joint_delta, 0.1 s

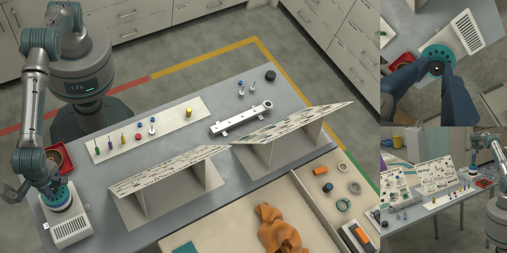R joints 13 52 53 0 75 117, 733 -160 179, 1 1 -100, 76 -65 0, 29. Torso joints 199. Base. Camera 1268 51 1444, -46 22 -86, 28 96 9

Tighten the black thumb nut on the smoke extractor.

R502491517495494787472 B500500500
